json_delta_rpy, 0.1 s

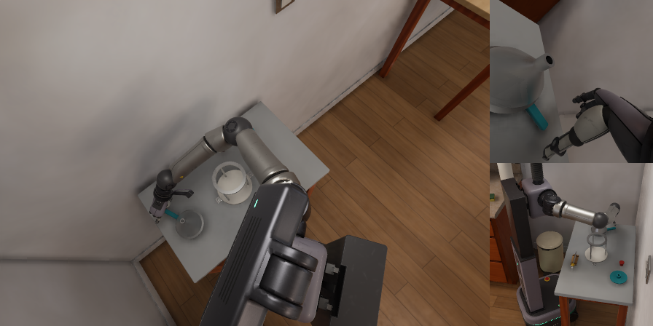R 532 -74 89, 25 -5 -97, 18 98 0, 61, tips 13 -11 103, 13 89 104, 5 37 63, -9 34 56. Base. Camera 62 -15 1113, 20 -30 -93, -95 -29 -11

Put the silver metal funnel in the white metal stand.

{"arm": {"position": {"x": 1.7, "y": 0.1, "z": -10.8}, "grip": 0.67, "thumb": {"thumb_x": 0.2, "thumb_y": 7.7, "thumb_z": 0.9}, "index": {"index_x": -0.7, "index_y": -8.2, "index_z": 0.6}}}
